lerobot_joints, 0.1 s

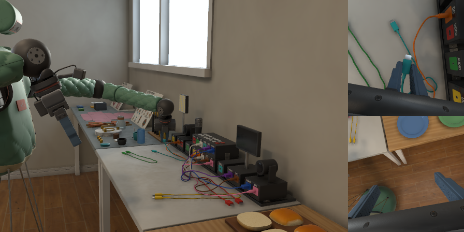R joints 102 116 -79 144 -83 83 -162, 395 -525 352, 41 8 -91, 20 -98 0, 110. L joints 78 56 -88 105 63 -101 132, 764 413 107, 4 42 -91, 100 -10 0, 16. Torso joints 634. Base. Camera 498 -1392 549, 17 97 -17, 99 -17 2
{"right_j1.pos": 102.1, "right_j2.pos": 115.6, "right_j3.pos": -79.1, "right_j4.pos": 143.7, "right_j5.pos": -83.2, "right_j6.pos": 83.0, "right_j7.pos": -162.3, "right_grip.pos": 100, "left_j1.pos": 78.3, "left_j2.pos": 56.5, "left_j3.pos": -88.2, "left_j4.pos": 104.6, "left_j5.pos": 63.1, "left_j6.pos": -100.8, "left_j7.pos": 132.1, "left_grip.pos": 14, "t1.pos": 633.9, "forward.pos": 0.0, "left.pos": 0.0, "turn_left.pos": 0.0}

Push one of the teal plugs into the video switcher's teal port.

{"right_j1.pos": 102.1, "right_j2.pos": 115.6, "right_j3.pos": -79.2, "right_j4.pos": 143.8, "right_j5.pos": -83.2, "right_j6.pos": 83.0, "right_j7.pos": -162.4, "right_grip.pos": 100, "left_j1.pos": 80.0, "left_j2.pos": 54.1, "left_j3.pos": -89.0, "left_j4.pos": 107.2, "left_j5.pos": 60.5, "left_j6.pos": -96.8, "left_j7.pos": 119.1, "left_grip.pos": 0, "t1.pos": 634.0, "forward.pos": 0.0, "left.pos": 0.0, "turn_left.pos": 0.0}
